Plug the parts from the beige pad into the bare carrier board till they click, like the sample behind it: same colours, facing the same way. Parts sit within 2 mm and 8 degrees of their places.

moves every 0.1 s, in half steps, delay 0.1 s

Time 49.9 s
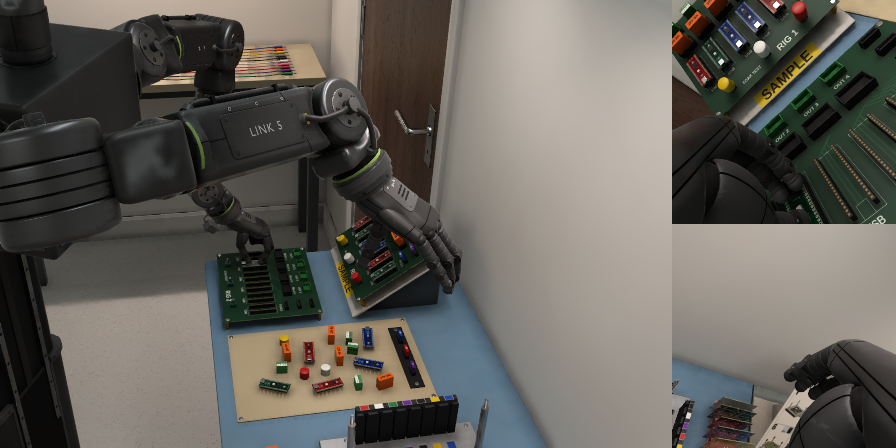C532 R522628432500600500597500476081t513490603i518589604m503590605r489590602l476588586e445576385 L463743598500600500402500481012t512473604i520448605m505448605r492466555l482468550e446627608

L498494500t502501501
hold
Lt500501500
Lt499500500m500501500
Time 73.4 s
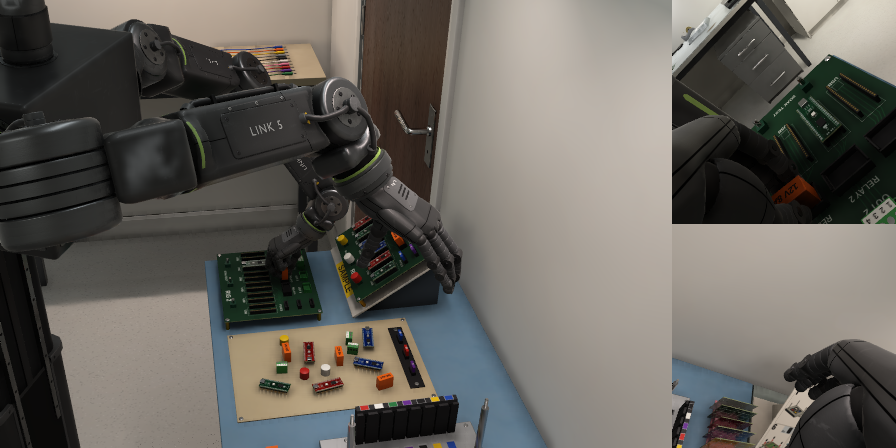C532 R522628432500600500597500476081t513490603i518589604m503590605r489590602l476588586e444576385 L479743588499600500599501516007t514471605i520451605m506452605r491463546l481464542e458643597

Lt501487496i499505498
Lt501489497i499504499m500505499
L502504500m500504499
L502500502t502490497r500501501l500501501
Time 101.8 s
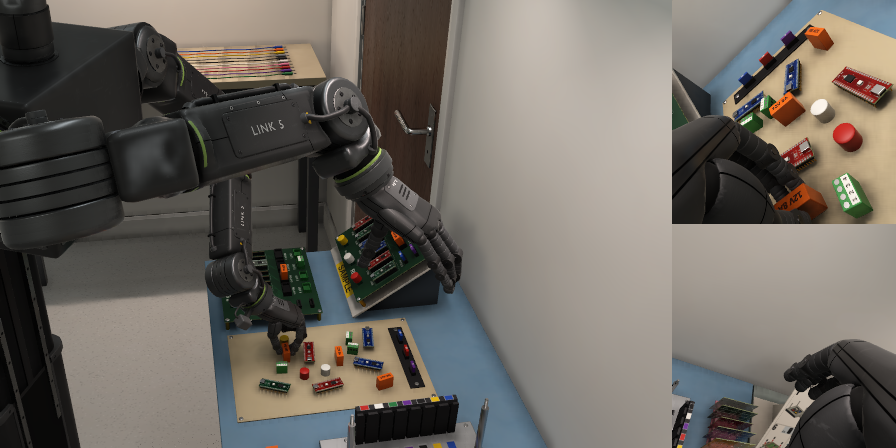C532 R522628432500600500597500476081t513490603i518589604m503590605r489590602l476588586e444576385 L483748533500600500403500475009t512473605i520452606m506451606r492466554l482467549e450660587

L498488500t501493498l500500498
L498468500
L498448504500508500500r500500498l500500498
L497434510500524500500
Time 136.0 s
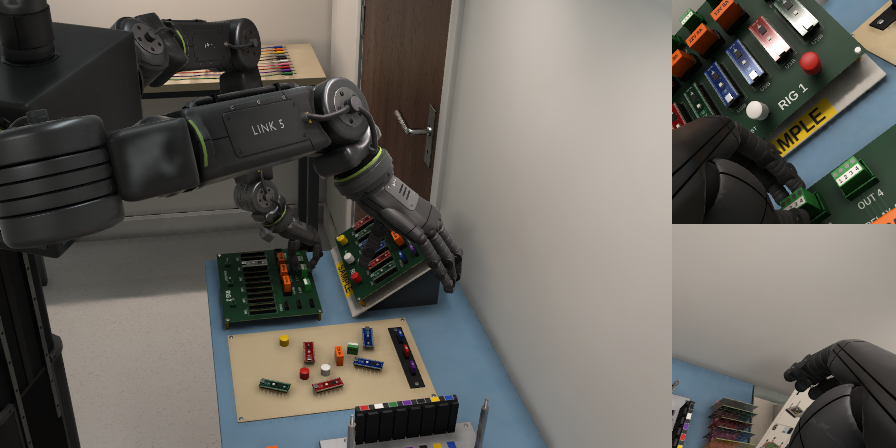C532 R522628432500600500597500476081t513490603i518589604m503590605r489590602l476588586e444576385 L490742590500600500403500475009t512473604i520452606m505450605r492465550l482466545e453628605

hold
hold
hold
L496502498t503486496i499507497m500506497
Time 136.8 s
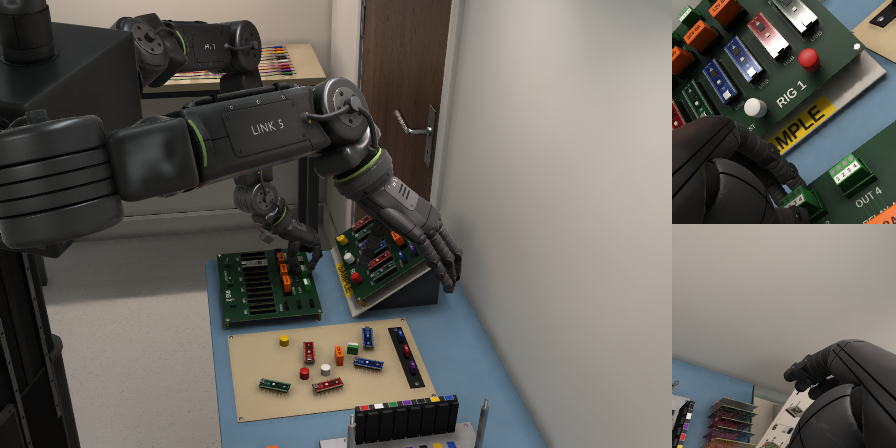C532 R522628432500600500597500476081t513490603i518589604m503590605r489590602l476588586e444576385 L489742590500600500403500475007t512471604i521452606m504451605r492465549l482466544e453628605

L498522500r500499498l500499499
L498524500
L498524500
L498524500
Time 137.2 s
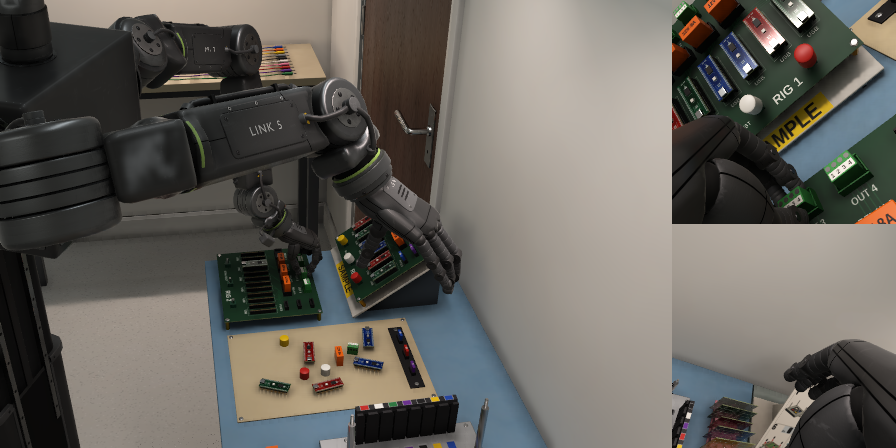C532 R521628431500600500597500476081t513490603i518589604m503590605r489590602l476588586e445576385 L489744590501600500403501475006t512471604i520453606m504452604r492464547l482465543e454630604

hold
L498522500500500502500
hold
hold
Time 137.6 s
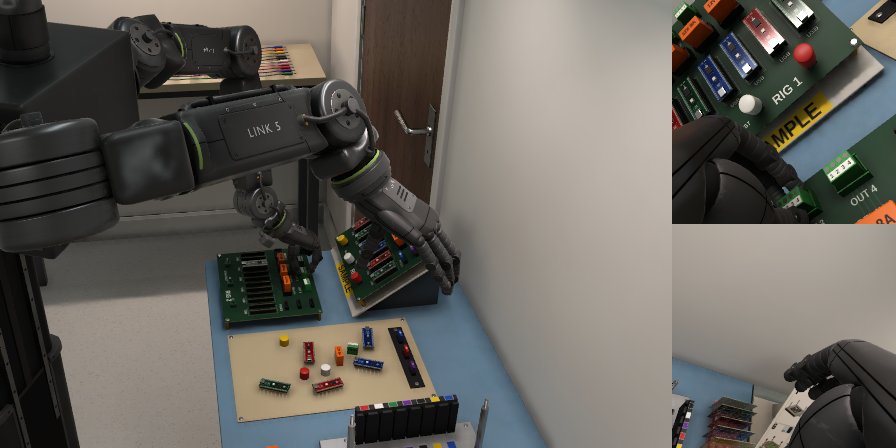C532 R522628431500600500597500476081t513490603i518589604m503590605r489590602l476588586e445576385 L490744590501600500403501475006t512472604i519453606m504452603r492464547l482465543e454630604

hold
L496512500t503479492i498511496m501507498
L496504500t503483494i499509496m501505498
L496502500t502487496i499507497m501504499
L498500500t502489497i499506498m500503500
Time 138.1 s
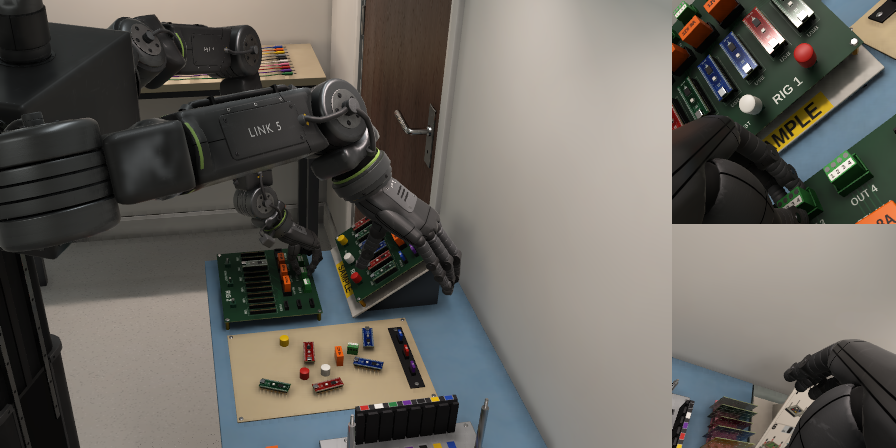C532 R522628432500600500597500476081t513490603i518589604m503590605r489590602l476588586e445576385 L490744590500600500403500474007t512472605i520453606m505452604r492464547l482465543e454630604

L498496500t501491497i499505498m500502500
L496492498t501492498
L496492498t500493498i499504498r500501501l500501501
Lm500502499r500501502
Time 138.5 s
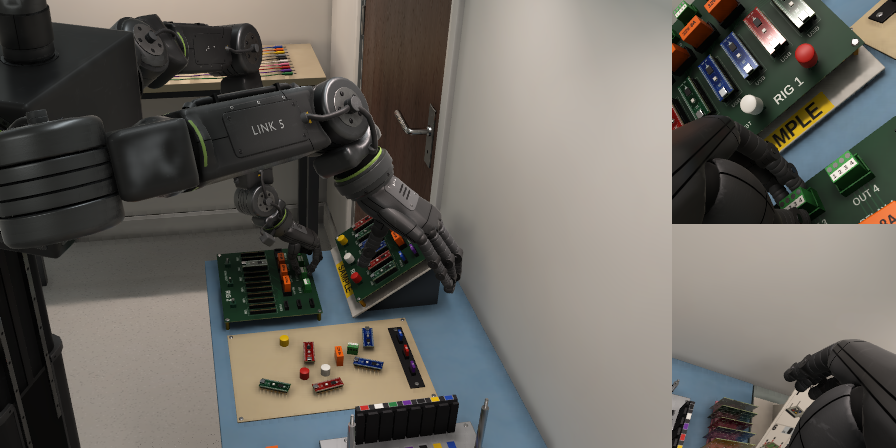C532 R522628432500600500597500476081t513490603i518589604m503590605r489590602l476588586e444576385 L489743590500600500403500475008t512473605i521452606m506451605r492464547l482465543e453629605

Lt500494499i499504499l500501502
Lr500500502
Lr500500502l501501502
hold
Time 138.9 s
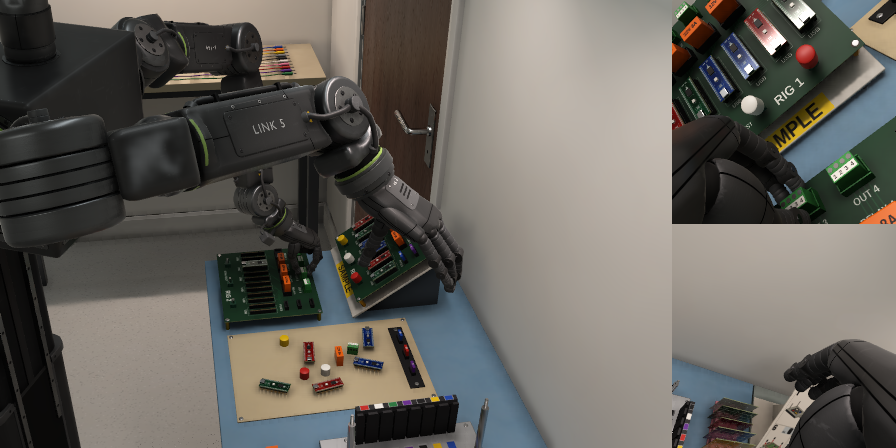C532 R522628432500600500597500476081t513490603i518589604m503590605r489590602l476588586e444576385 L489743590500600500403500475009t512473605i521451606m506450605r492465550l482466545e453629605

L500484496t500497499i499502499m500501499
L505462490t500501500i500501500m500501500r500500499l500500499
L523450473i500499500m500499500
L549452445500502500500t500502500i500498500m500498500
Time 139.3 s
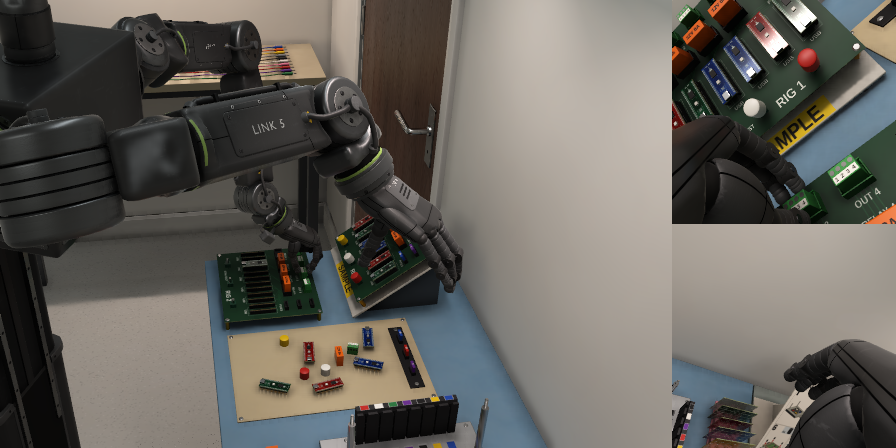C532 R522628432500600500597500476081t513490603i518589604m503590605r489590602l476588586e444576385 L490740589500600500403500475009t512473605i520452606m506451605r492465550l482467546e452626606

L573466418t500506499i500492499m500493500r500500502l500500501
L590480399500504500500i500491499m500493500r500501504l500500503
L596492391500504500500
L600496387500504500500i500497500r500501503l500501503
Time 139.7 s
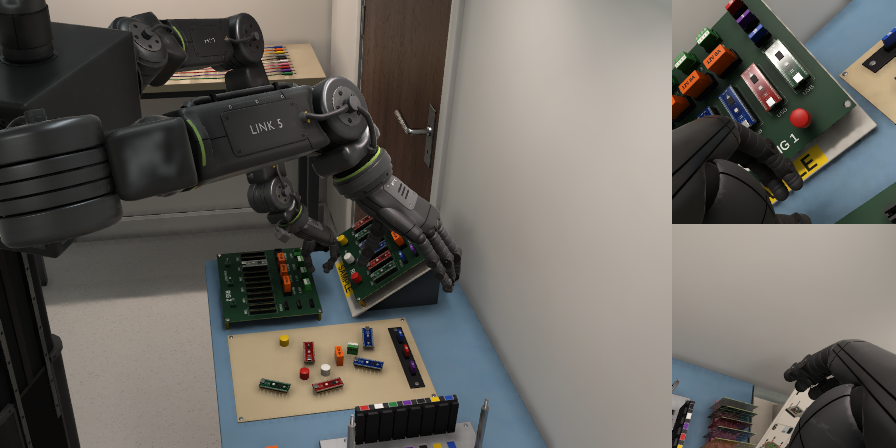C532 R522628432500600500597500476081t513490603i518589604m503590605r489590602l476588586e444576385 L502735577500600500403500476021t512478604i520444605m506444605r492466552l482467547e458628603

L598496387500504500500
L598496385r500500502l500500501e578534430
L598498385500504500500l500500501e580534420
L600498387e579530414
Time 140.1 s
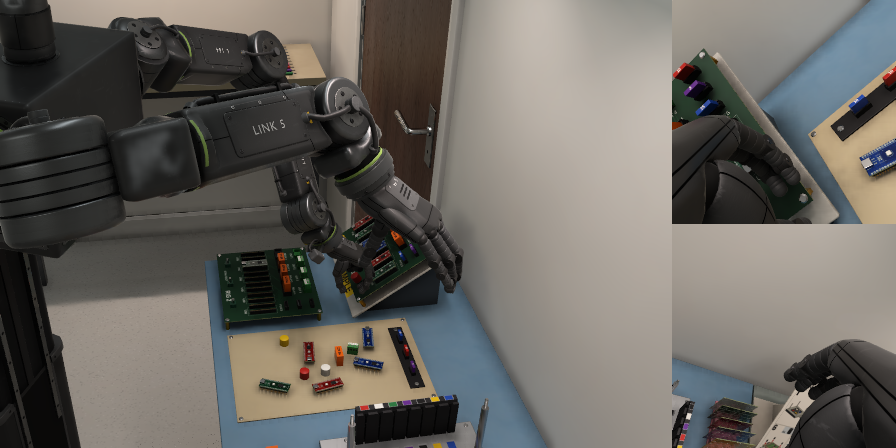C532 R522628432500600500597500476081t513490603i518589604m503590605r489590602l476588586e444576385 L518735559499600500403499478023t512479604i520443605m506443605r492466555l482467549e470634593

L598502391500504498500e573530408
L590506399
L575512414500504498500
L556520435
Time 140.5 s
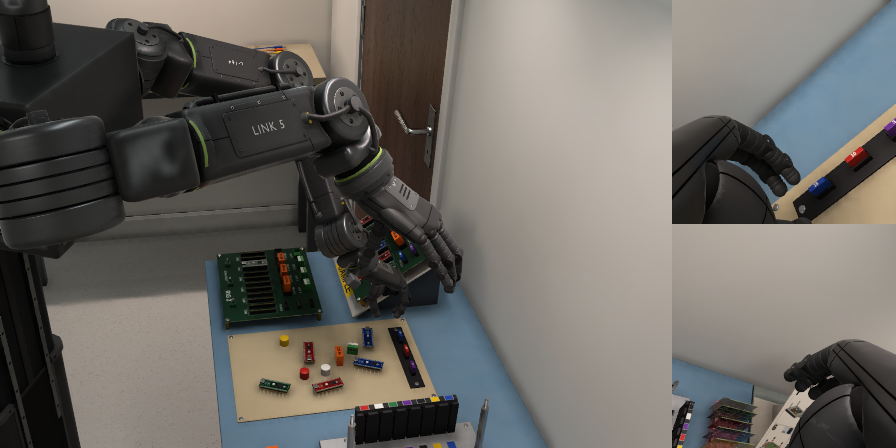C532 R522628432500600500597500476081t513490603i518589604m503590605r489590602l476588586e444576385 L534736542500600500402500480023t512479604i520443605m506443605r492466556l482467550e480638579

L534520458
L515514477
hold
hold
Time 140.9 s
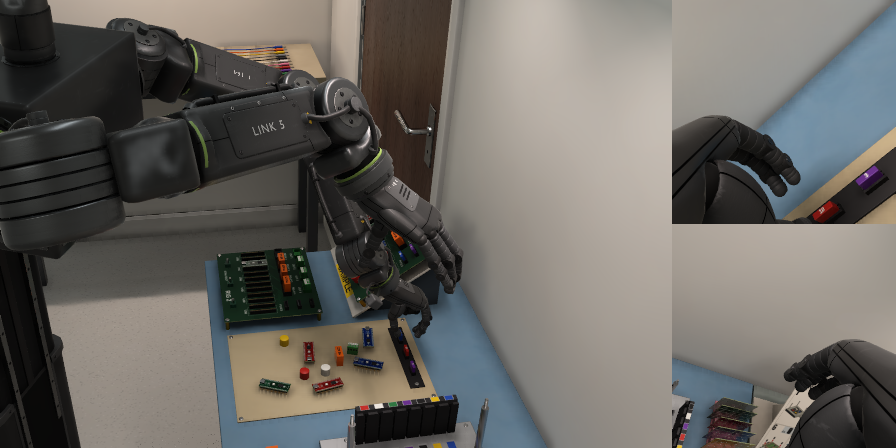C532 R522628432500600500597500476081t513490603i518589604m503590605r489590602l476588586e444576385 L540739535500600500402500480023t512479604i520443605m506443605r492466556l482467550e483641573

hold
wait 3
L500498502
hold
hold
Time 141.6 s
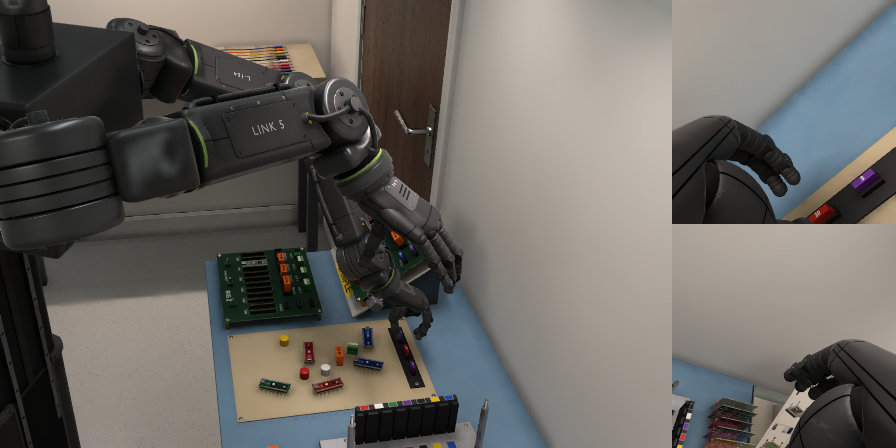C532 R522628432500600500597500476081t513490603i518589604m503590605r489590602l476588586e444576385 L540739535500600500402500481023t512479604i520443605m506443605r492466556l482467550e483642572

hold
hold
L496514498500502500500t501496500i500505500m499505500
L494528498
L494536498
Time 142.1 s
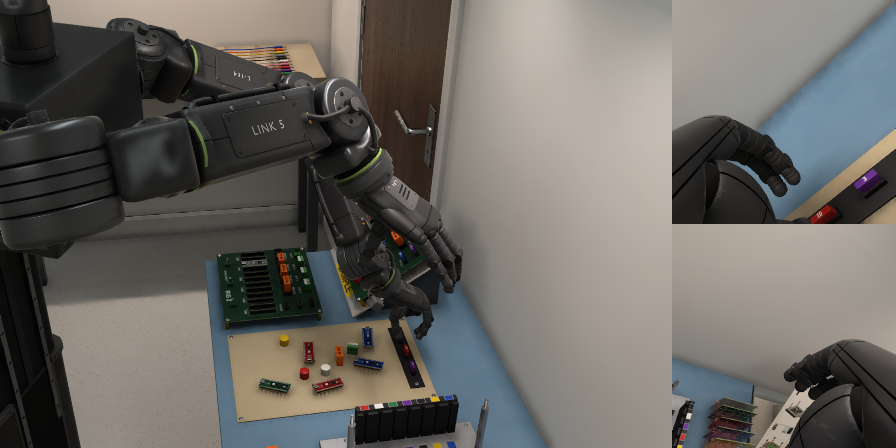C532 R522628432500600500597500476081t513490603i518589604m503590605r489590602l476588586e444576385 L540740535500600500402500481020t512477604i520445605m505445605r492466556l482467550e482643571

L496534498t500497500i500505500m500505500
L498526500t500497500i500505500m500504500
L498516498i500505500m500505500
Lt500497500i500505500m500505500
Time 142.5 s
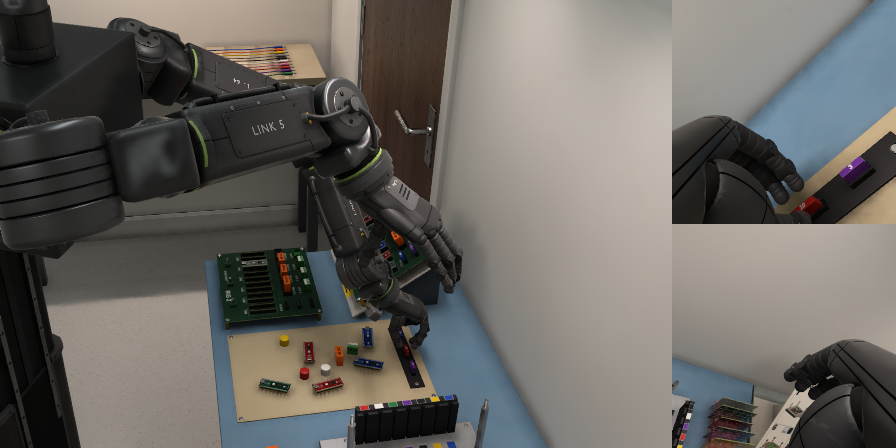C532 R522628432500600500597500476081t513490603i518589604m503590605r489590602l476588586e444576385 L540746535500600500402500481010t513474604i520451605m505451605r492466556l482467550e482646568

L498502500t500497500i500505500m500505500
Lt500497500i499505500m500505500
Lt500497501i499504500m500504500
Lt500499500i499501500m500500499
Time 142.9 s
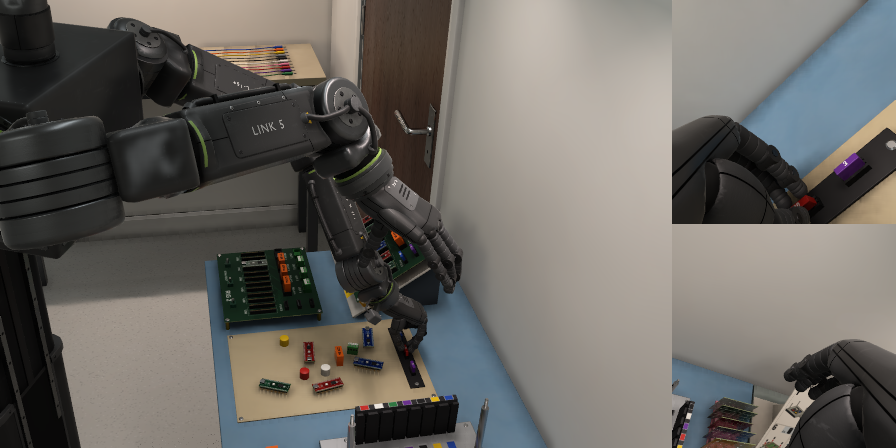C532 R522628432500600500597500476081t513490603i518589604m503590605r489590602l476588586e444576385 L540746535500600500402500481003t513471604i520456606m505456605r492466556l482467550e482647568

Lt500494498i499503498m500502498r500500498l501500499
Lt501492497i499504498l501500498
L500500500t501491497i500502499m500503499r500500497
L502500502t501489497i500503499m500504499l501500498
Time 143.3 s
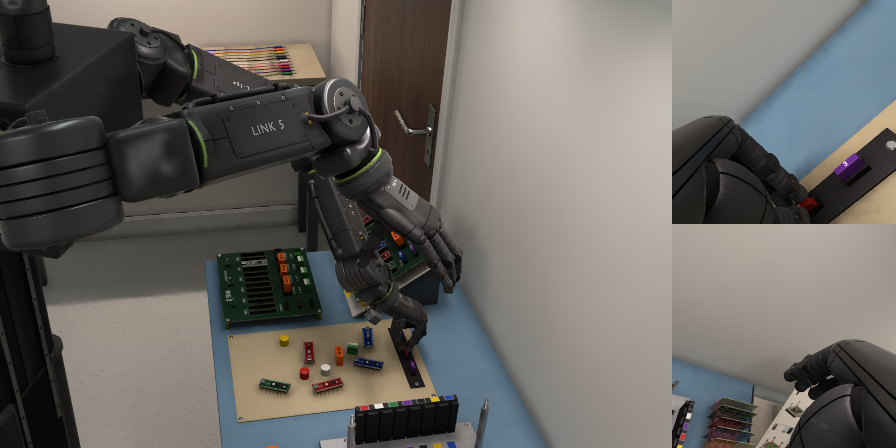C532 R522628432500600500597500476081t513490603i518589604m503590605r489590602l476588586e444576385 L540746535500600500402500481001t513471604i519458605m505457604r492466554l482467548e482647568

Lr500500498l501500498
Lt501490497r500500498
hold
Lr500500498l500500498
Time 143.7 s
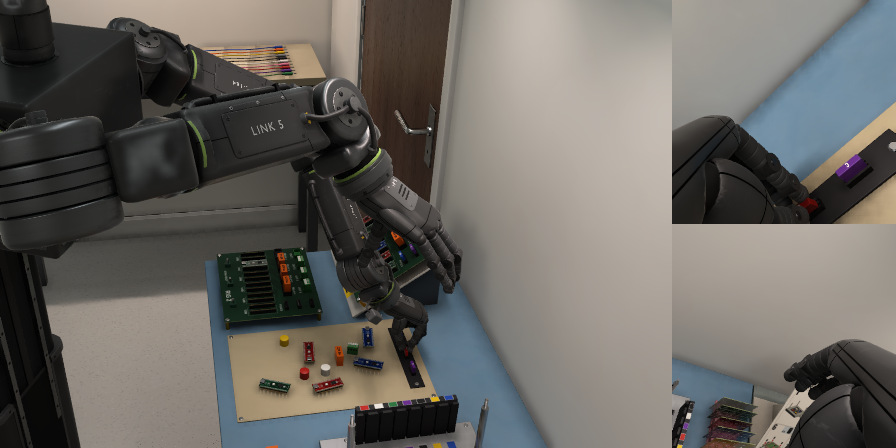C532 R522628432500600500597500476081t513490603i518589604m503590605r489590602l476588586e444576385 L540746535500600500402500481000t513471604i520459605m505457605r492466552l483467546e482647568

hold
Lt501491497i499502499r499500498
Lt501493498i499501499m499502499l500499499
Lt501494498r499499499
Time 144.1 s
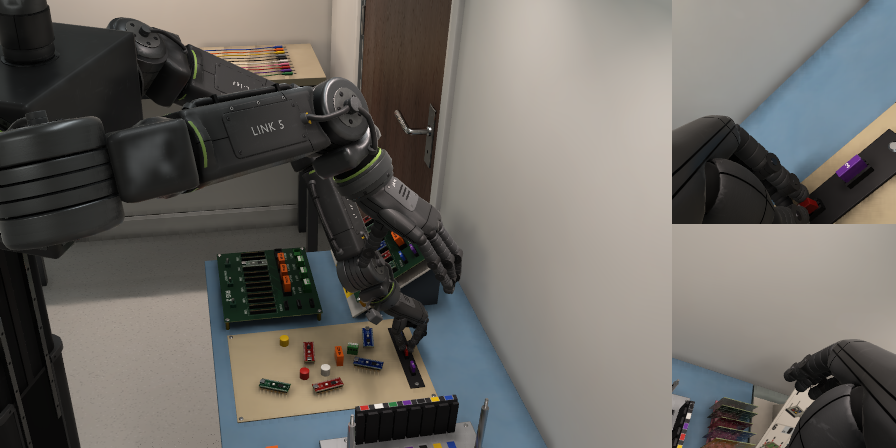C532 R522628432500600500597500476081t513490603i518589604m503590605r489590602l476588586e444576385 L540746535500600500402500481000t513471604i520458605m505457605r492466550l483467545e482647568

L500502500l500499500
Lt500495499i501500500r500499501l500500501
Lm500501500l500500502
Lt500495499r500500502
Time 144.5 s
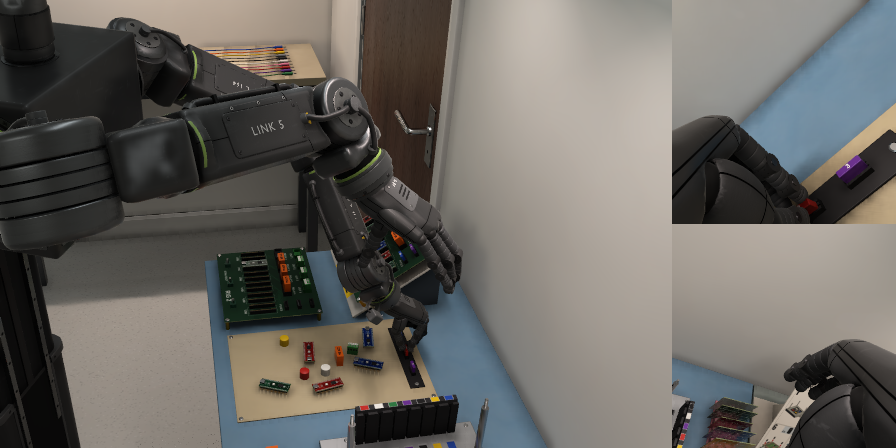C532 R522628432500600500597500476081t513490603i518589604m503590605r489590602l476588586e444576385 L541746535500600500402500481001t512472605i520459605m505457605r491466550l482466545e482647568

L498500500t501495499r500500502l500500502
hold
hold
Lt500498499
Lt499500500m500501500r500500499l500500499
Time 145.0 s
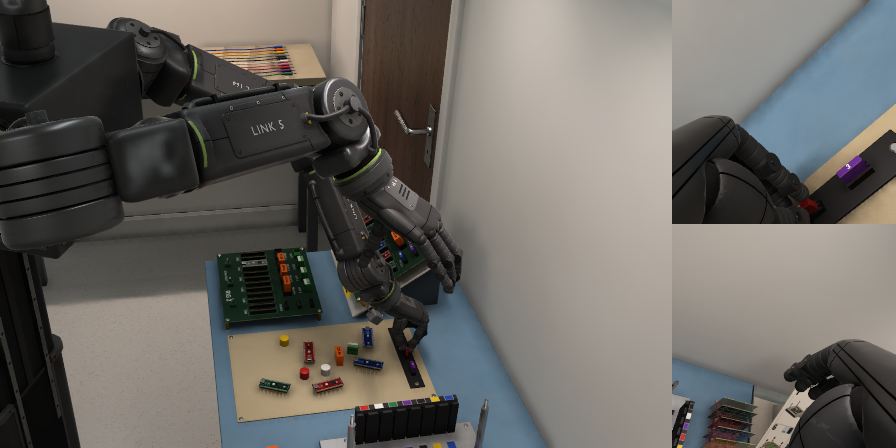C532 R522628432500600500597500476081t513490603i518589604m503590605r489590602l476588586e444576385 L541746535500600500402500481001t512472605i520458605m505457605r492465552l482466547e482647568

Lt500501500i500499500m500499500
Lt500501500i500498501m500498500
Lt500502500i500496501m500497500
Lt500502500i500495501m500496500
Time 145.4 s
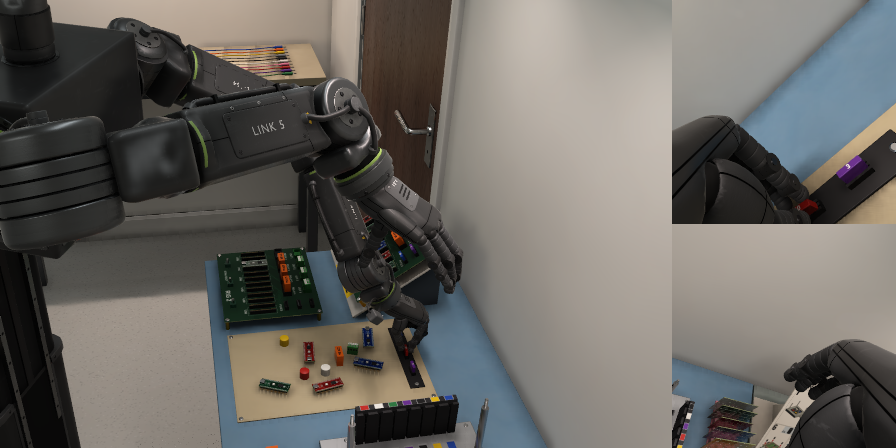C532 R522628432500600500597500476081t513490603i518589604m503590605r489590602l476588586e444576385 L541747535500600500402500481004t512474605i520458605m505456605r492466551l482466546e482647568

Lt501504500i500488500m500493500r500500502l500500501
Lt501502500r500501502
Lt501499500i500491500r500501503
Lt500497500i500498500r500500502l500500501
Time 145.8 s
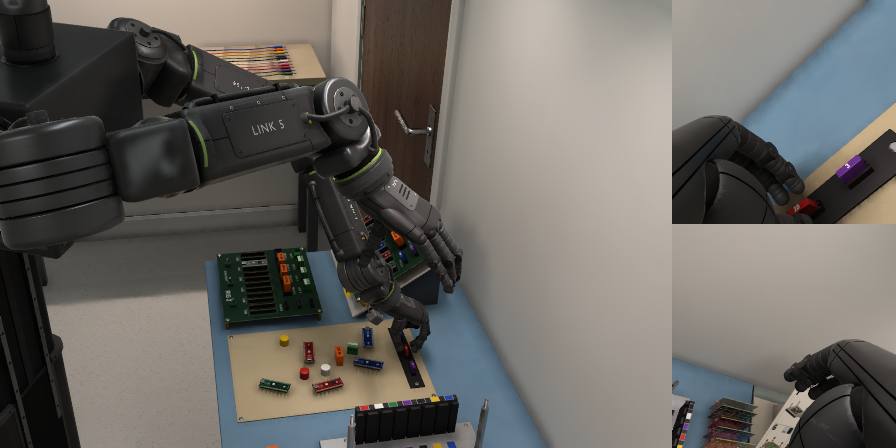C532 R522628432500600500597500476081t513490603i518589604m503590605r489590602l476588586e444576385 L541747535500600500402500481016t513477605i520447606m505449605r492466553l481466547e482647568

Lt500497500i500501500r500500502
L498498498l501500501
Lr500500501l501500501
Lt500499500l501501502
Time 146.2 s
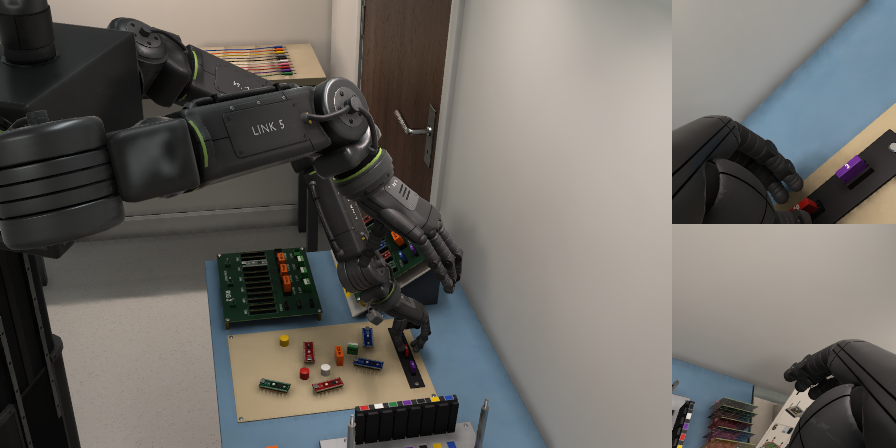C532 R522628432500600500597500476081t513490603i518589604m503590605r489590602l476588586e444576385 L541747535500600500402500481013t513474605i520448606m505448605r492466555l482466548e482647567

hold
Ll500500501
Ll500500501
hold
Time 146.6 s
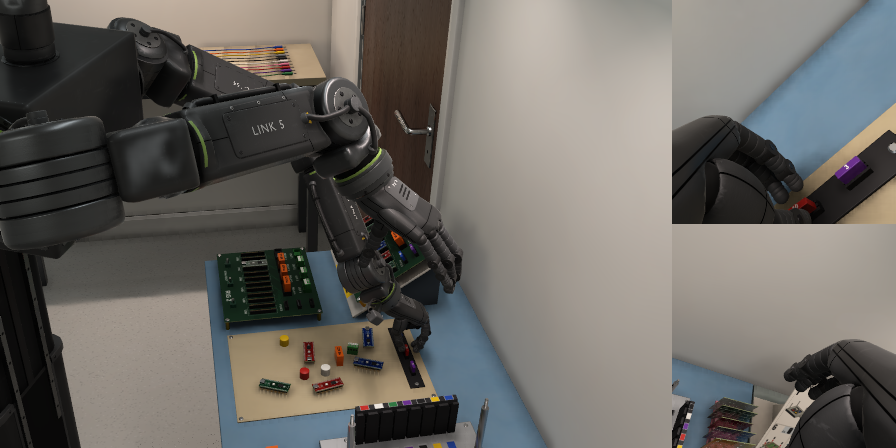C532 R522628432500600500597500476081t513490603i518589604m503590605r489590602l476588586e444576385 L541747535500600500402500481012t513473605i520448606m505448605r492466555l482467550e482647567

hold
Lt500494500i500506500m501505500
L496498498
Lt500494500i500507500m500505500
Lt500494499i500506499m500506499
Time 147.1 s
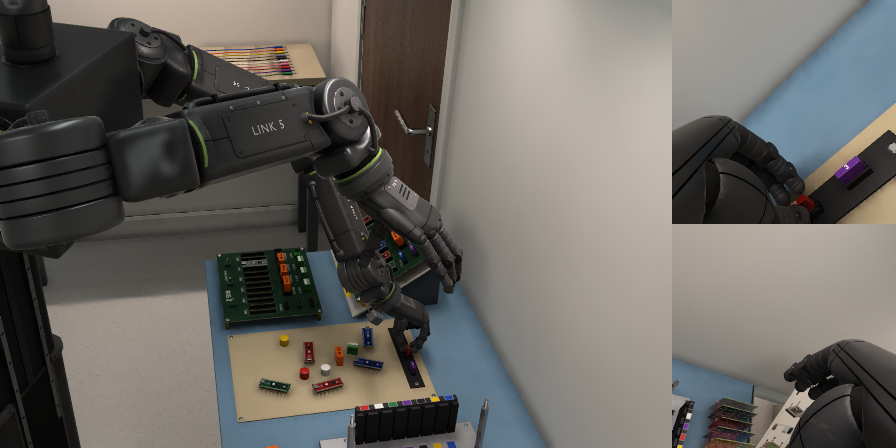C532 R522628432500600500597500476081t513490603i518589604m503590605r489590602l476588586e444576385 L541747535500600500402500481004t513469605i520453606m506452606r492466555l482467550e482647567

L496498500t500497499i500503499m500502499
Lt501492497i499504498m500503498r500500499l500500499
Lt501489496i498504498r500500497l500500498
Lm499504498l501500498
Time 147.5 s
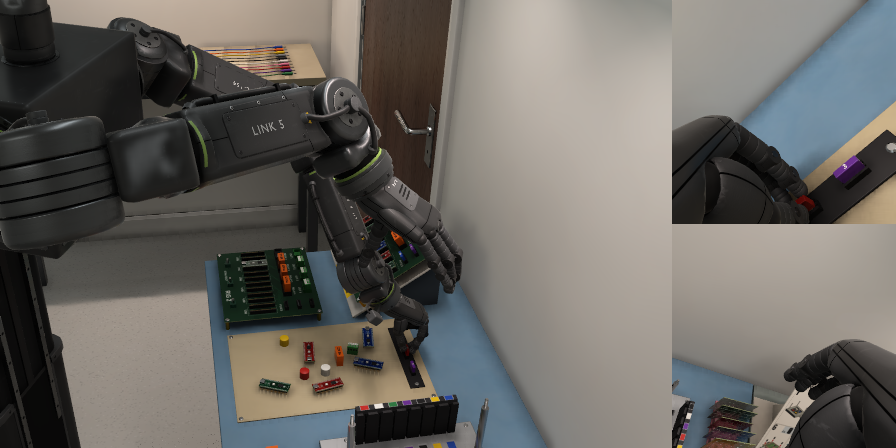C532 R522628432500600500597500476081t513490603i518589604m503590605r489590602l476588586e444576385 L540747535500600500402500481001t513469605i520455606m506454605r492466555l482467550e482647568

Li499505498l501500498
Lr500500498l501500498
hold
hold
